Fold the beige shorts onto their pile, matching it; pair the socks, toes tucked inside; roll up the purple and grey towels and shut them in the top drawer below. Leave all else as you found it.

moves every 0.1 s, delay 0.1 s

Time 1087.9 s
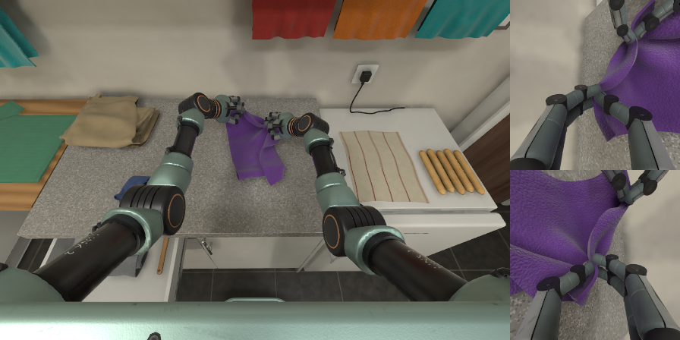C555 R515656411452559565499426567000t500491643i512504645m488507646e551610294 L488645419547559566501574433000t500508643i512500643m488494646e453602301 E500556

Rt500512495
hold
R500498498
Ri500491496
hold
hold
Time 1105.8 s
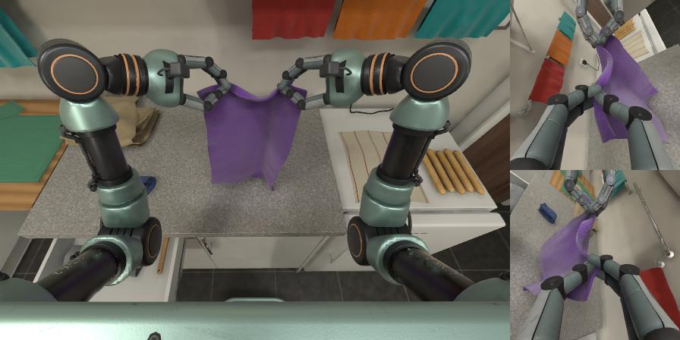C555 R518570354424545547499427568000t500492646i512497645m488504647e564614290 L486570354575545549501573432000t500508644i512501644m488494646e441615289 E500556

hold
hold
hold
hold
hold
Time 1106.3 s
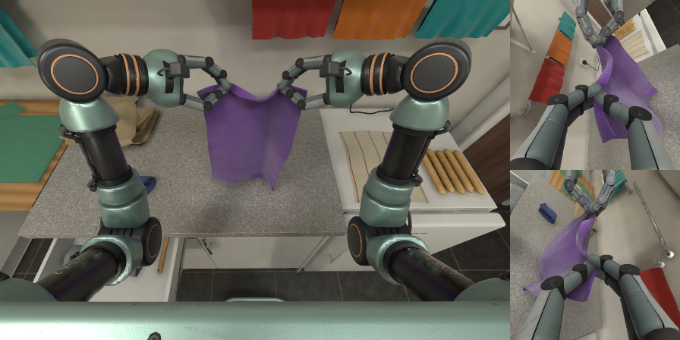C555 R518570354424545547499427568000t500492646i512497645m488504647e564614290 L486570354575545549501573432000t500508644i512501644m488494646e441615289 E500556

hold
hold
hold
hold
hold
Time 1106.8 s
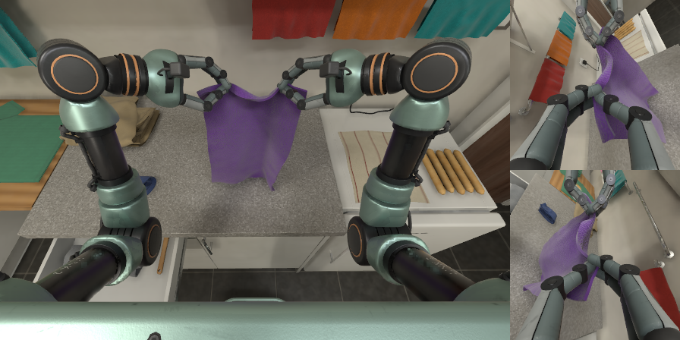C555 R518570354424545547499427568000t500492646i512497645m488504647e564614290 L486570354575545549501573432000t500508644i512501644m488494646e441615289 E500556

hold
hold
hold
hold
hold
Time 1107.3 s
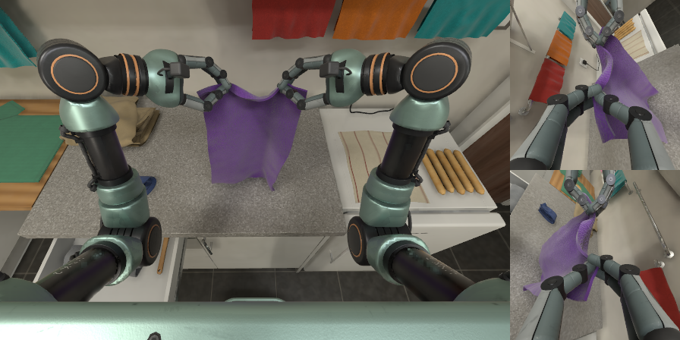C555 R518570354424545547499427568000t500492646i512497645m488504647e564614290 L486570354575545549501573432000t500508644i512501644m488494646e441615289 E500556

hold
hold
hold
hold
hold
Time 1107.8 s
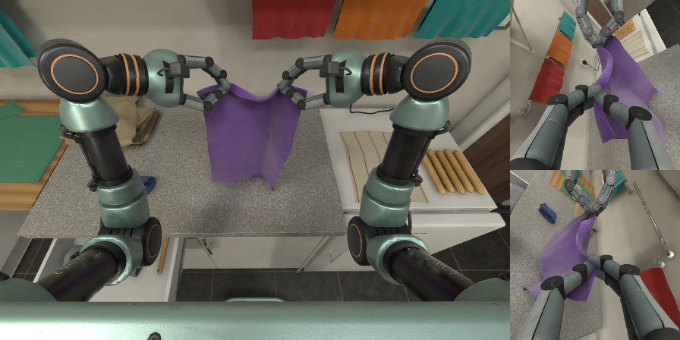C555 R518570354424545547499427568000t500492646i512497645m488504647e564614290 L486570354575545549501573432000t500508644i512501644m488494646e441615289 E500556

hold
R501497499501500500500 L499497500
R501495501 L499495501501500500500
R501493502 L499493502
R501492503501500501500 L499492503501501500500
R501491503 L499491503501501499500
R501491503502499500500 L499491503502500499500
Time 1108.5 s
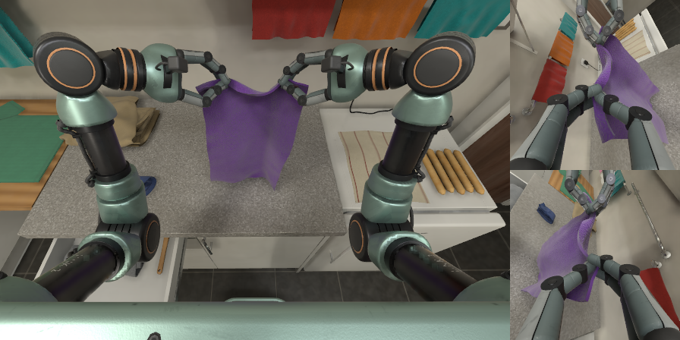C555 R519568356424544548500426567000t500492646i512497645m488504647e566613292 L485568355575544549500574433000t500508644i512501644m488494646e439612291 E500556

R501491503502499500500 L499491502
R501491503 L499491502501500500500
R501493502 L499493502501501500500
R501495501501500500500 L499496501
L499497500
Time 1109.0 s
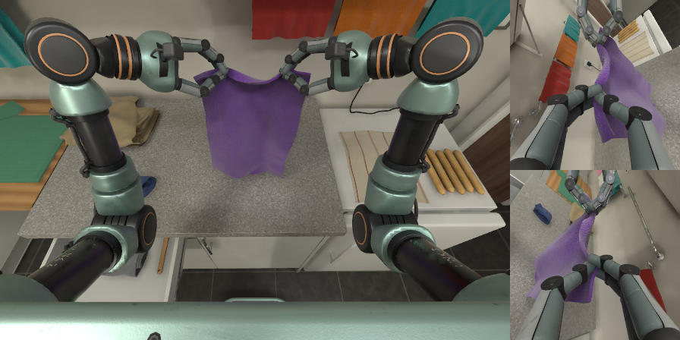C555 R519564358423543548499425566000t500492646i512497645m488504647e567610295 L484564357576543549501575434000t500508644i512501644m488494646e438610294 E500556

hold
hold
hold
hold
hold
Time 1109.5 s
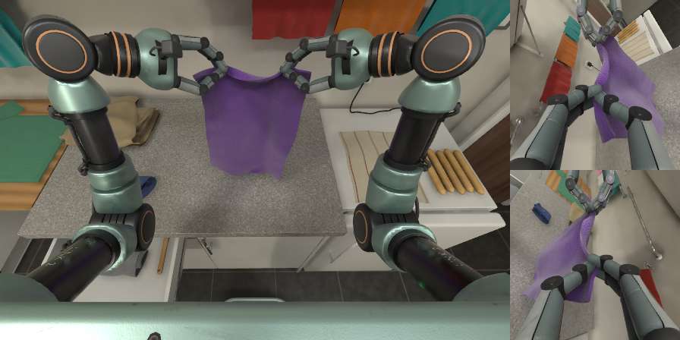C555 R519564358423542548499424565000t500492646i512497645m488504647e567610295 L484564357576542549501575434000t500508644i512501644m488494646e438610294 E500556

hold
hold
hold
hold
hold
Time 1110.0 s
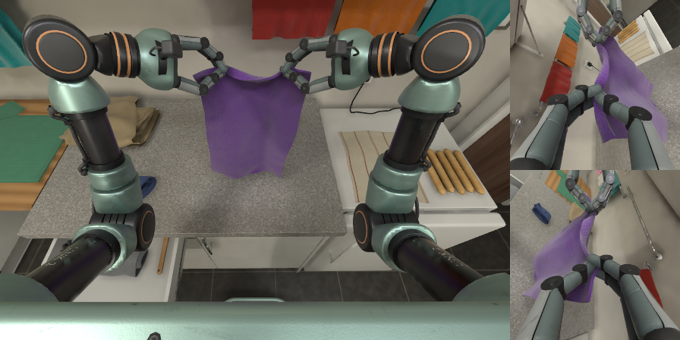C555 R519564358423542548499424566000t500492646i512497645m488504647e567610295 L484564357576542549501575434000t500508644i512501644m488494646e438610294 E500556

hold
hold
hold
hold
hold
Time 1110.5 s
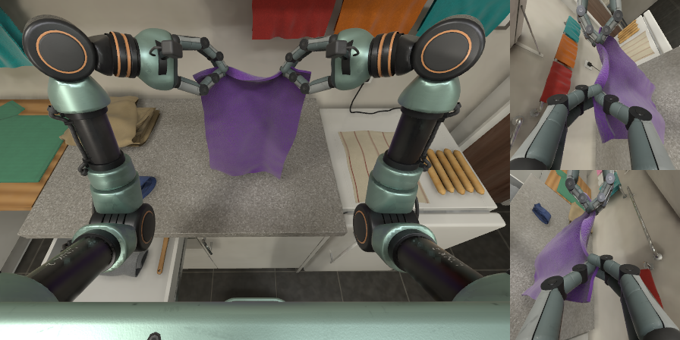C555 R519564358423542548499424566000t500492646i512497645m488504647e567610295 L484564357576542549501575434000t500508644i512501644m488494646e438610294 E500556

hold
hold
hold
hold
hold
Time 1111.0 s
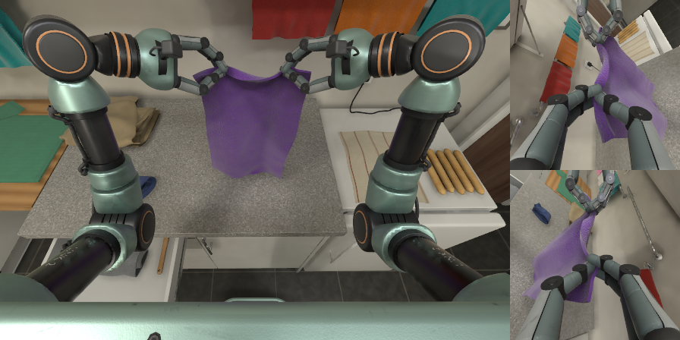C555 R519564358423542548499424566000t500492646i512497645m488504647e567610295 L484564357576542549501575434000t500508644i512501644m488494646e438610294 E500556

hold
hold
hold
hold
hold
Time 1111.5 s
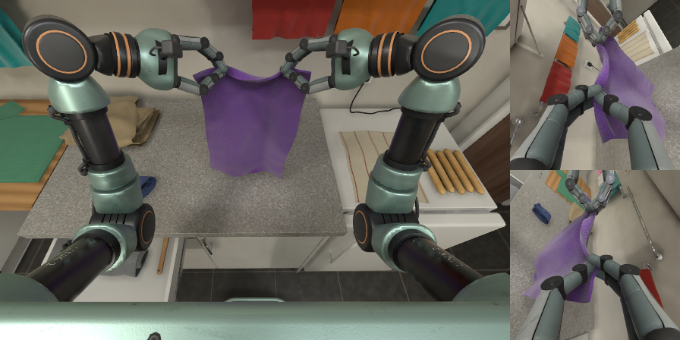C555 R519564358423542548499424566000t500492646i512497645m488504647e567610295 L484564357576542549501575434000t500508644i512501644m488494646e438610294 E500556

hold
R500500494 L500500494
R500501488500499501500 L500501489
R500503483 L500503483500501499500
R500506481 L500506481
R500512488499500500500 L500512488500500500500
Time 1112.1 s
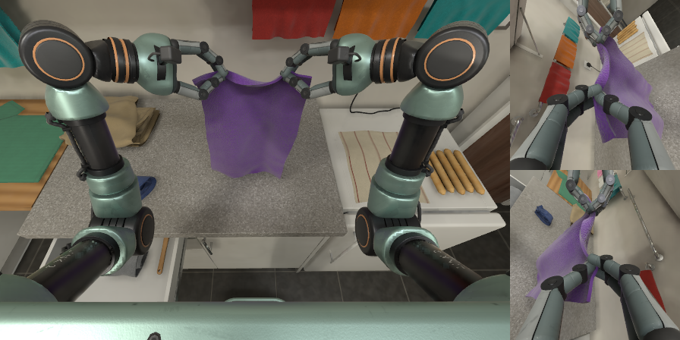C555 R519565353422542547499424566000t500492646i512497645m488504647e568613292 L484565353577542549501575434000t500508644i512501644m488494646e436613290 E500556

R500517497499501499500 L500517497499499501500
R500518505499502498500 L501518505498498502500
R500517509498503497500 L501517509499497503500
R500514513498503497500 L500514512499497503500
R500511515499503497500 L500511515499497503500
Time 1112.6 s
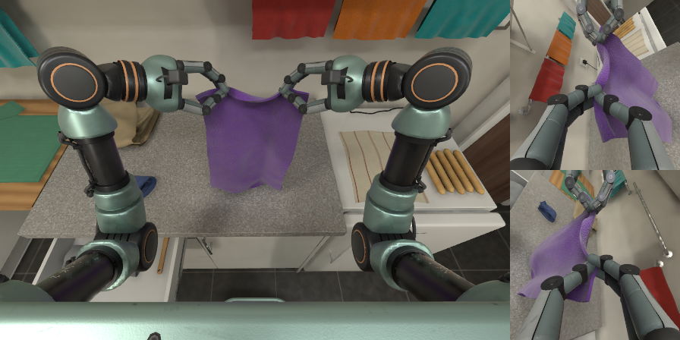C555 R519574355425545549499426568000t500492646i512497645m488504647e564616287 L485574354574545550501574433000t500508644i512501644m488494646e441617286 E500556

R499510515500503498500 L500510516499497502500
R500511515500503498500 L500511516499497502500
R500512515499502497500 L500512515499497502500
R500512515499502497500 L500512514500497503500
R500513514500503498500 L500513514500498503500
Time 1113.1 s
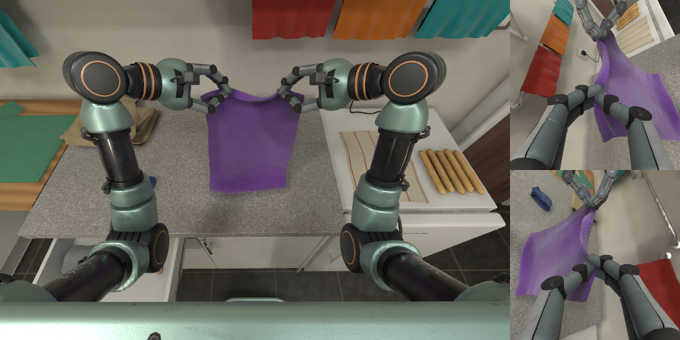C555 R519580363429549551499427569000t500492646i512497645m488504647e559616288 L485580363569549553501573431000t500508644i512501644m488494646e446616286 E500556

R500514513500503498500 L500514513500498502500
R500514512500502498500 L500514512500498502500
R499514512500502498500 L500515512500498502500
R499515512499502498500 L500515512499498502500
R500515513499502498500 L500515513499497502500
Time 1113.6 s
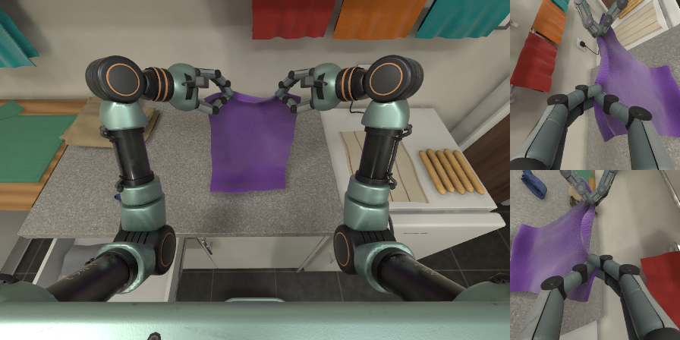C555 R519588371433552553499428569000t500492646i512497645m488504647e556617286 L484589370566552555500572431000t500508644i512501644m488494646e449617285 E500556

R500515512500502498500 L500515512500497502500
R500516512501503498500 L501516512500498502500
R500516511500503498500 L500515511500498502500
R500516511500502498500 L500515511500498502500
R500516511500502498500 L500516511500498502500
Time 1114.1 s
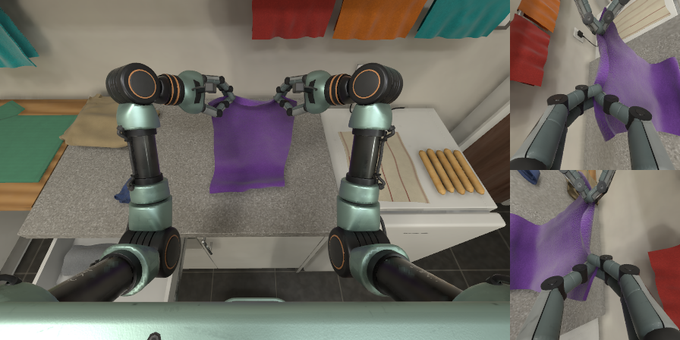C555 R519597378437555555499428570000t500492646i512497645m488504647e554617285 L484597377561555557501572430000t500508644i512501644m488494646e451617284 E500556

R500516511500502498500 L500516511501498502500
R500516511500502498500 L500517511501497502500m500512494
R500516510501502498500 L500516510
R500517510501502498500 L500516510500498502500
R500516510500502498500 L500516510500498502500
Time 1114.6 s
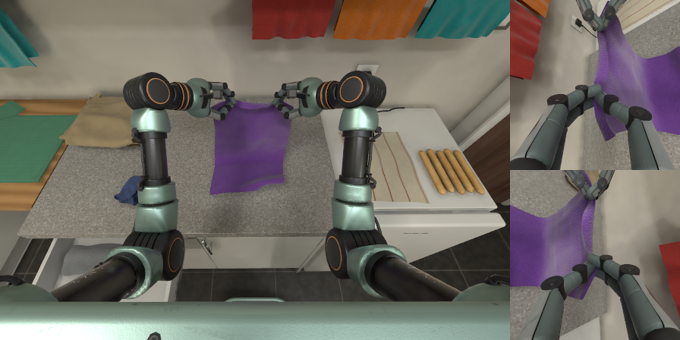C555 R519606384441557558499428570000t500492646i512497645m488504647e552618284 L484606384558556559501572431000t500508644i512501644m488494646e453618283 E500556

R499512508500502499500 L501513508
R500508505 L500509505500499501500
R500504501 L500503501
L500500499
hold
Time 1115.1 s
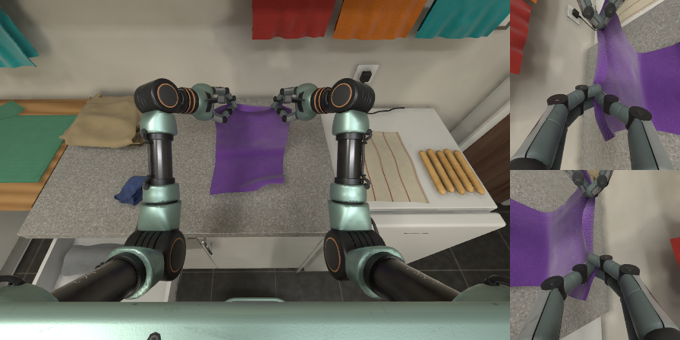C555 R519612388443557559499428570000t500492646i512497645m488504647e552618284 L484612387555558560501572430000t500508644i512501644m488494646e453618283 E500556

hold
hold
hold
hold
hold
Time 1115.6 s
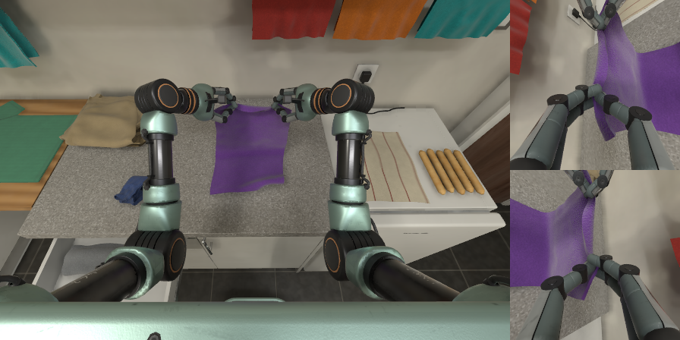C555 R519612388443557559499428570000t500492646i512497645m488504647e552618284 L484612387555558560501572430000t500508644i512501644m488494646e453618283 E500556

B507500500
B519500500
B531501501
B532501501
B525500501
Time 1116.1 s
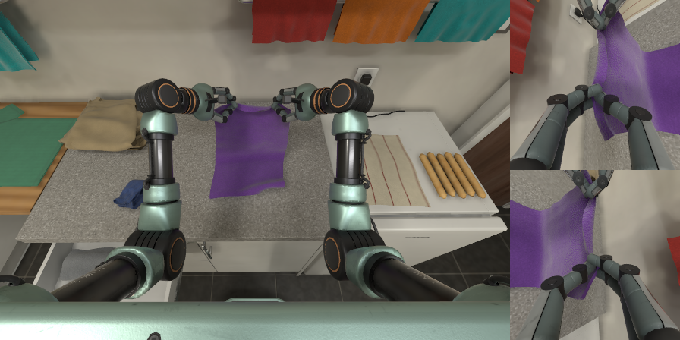C555 R519611389443557559499428569000t500492646i512497645m488504647e552618288 L484611388555558560501572431000t500508644i512501644m488494646e453618287 E500556

hold
hold
hold
hold
hold
